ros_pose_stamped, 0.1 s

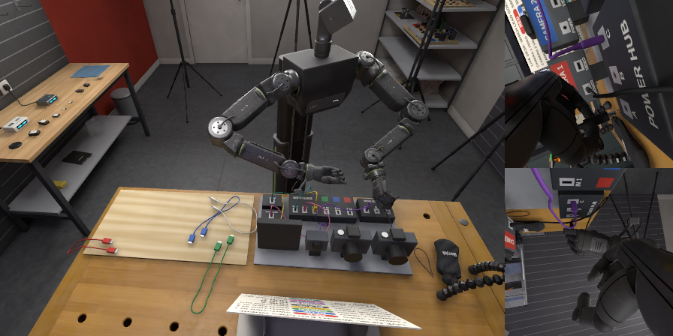R 495 -164 217, 83 45 33, -17 77 -62, 8, tips 14 25 91, 15 54 92, 5 36 62, -9 33 55, -18 33 50. L 589 9 91, 80 38 -47, -43 90 -2, 2, tips 14 -27 91, 16 -45 92, 5 -38 52, -9 -36 47, -18 -35 43. Base. Camera 992 -723 925, -68 28 -68, 41 91 -4
right_pose: {position: {x: 0.4947, y: -0.1644, z: 0.2166}, orientation: {x: -0.330, y: 0.477, z: -0.090, w: 0.810}}
right_gripper: {position: 0.0078}
right_thumb: {thumb_x: 0.0144, thumb_y: 0.0249, thumb_z: 0.0906}
right_index: {index_x: 0.0147, index_y: 0.0542, index_z: 0.0919}
right_middle: {middle_x: 0.0054, middle_y: 0.0363, middle_z: 0.0624}
right_ring: {ring_x: -0.0085, ring_y: 0.0334, ring_z: 0.0553}
right_little: {little_x: -0.0180, little_y: 0.0329, little_z: 0.0503}
left_pose: {position: {x: 0.5885, y: 0.0089, z: 0.0911}, orientation: {x: -0.193, y: 0.834, z: 0.108, w: 0.506}}
left_gripper: {position: 0.0017}
left_thumb: {thumb_x: 0.0142, thumb_y: -0.0273, thumb_z: 0.0907}
left_index: {index_x: 0.0158, index_y: -0.0452, index_z: 0.0922}
left_middle: {middle_x: 0.0052, middle_y: -0.0380, middle_z: 0.0522}
left_ring: {ring_x: -0.0088, ring_y: -0.0357, ring_z: 0.0471}
left_little: {little_x: -0.0183, little_y: -0.0353, little_z: 0.0430}
base: {forward: 0.0000, left: 0.0000, turn_left: 0.000}

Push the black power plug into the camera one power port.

right_index: {index_x: 0.0147, index_y: 0.0540, index_z: 0.0919}
right_middle: {middle_x: 0.0053, middle_y: 0.0364, middle_z: 0.0626}
right_ring: {ring_x: -0.0086, ring_y: 0.0333, ring_z: 0.0552}
right_little: {little_x: -0.0176, little_y: 0.0330, little_z: 0.0500}
left_pose: {position: {x: 0.5875, y: 0.0095, z: 0.0839}, orientation: {x: -0.200, y: 0.820, z: 0.097, w: 0.527}}
left_gripper: {position: 0.0005}
left_thumb: {thumb_x: 0.0151, thumb_y: -0.0344, thumb_z: 0.0876}
left_index: {index_x: 0.0170, index_y: -0.0387, index_z: 0.0883}
left_middle: {middle_x: 0.0052, middle_y: -0.0375, middle_z: 0.0525}
left_ring: {ring_x: -0.0085, ring_y: -0.0355, ring_z: 0.0471}
left_little: {little_x: -0.0180, little_y: -0.0353, little_z: 0.0432}
base: {forward: 0.0001, left: 0.0000, turn_left: -0.001}
